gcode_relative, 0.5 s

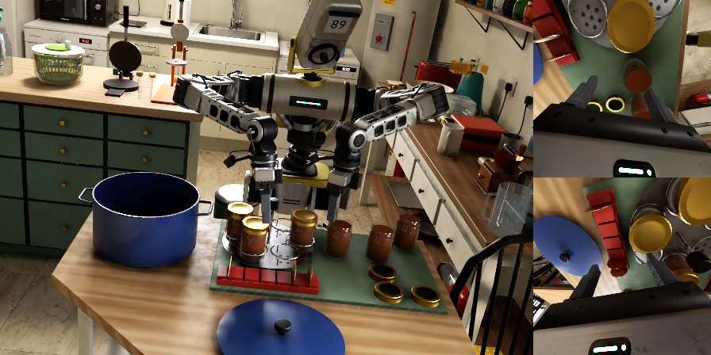R 568 -107 171, 20 16 -97, -98 -2 -21, 82. L 480 83 159, 0 0 -100, -90 45 0, 83. Base. Camera 1859 -167 817, -92 4 -39, -1 99 12

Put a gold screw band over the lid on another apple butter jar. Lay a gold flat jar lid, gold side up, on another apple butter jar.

T1 G91 G1 X45.6 Y73.9 Z-48.2 A-0.6 B-0.1 C0.0 S81.7
T2 G91 G1 X27.3 Y66.6 Z-19.9 A-0.2 B0.3 C55.7 S82.8
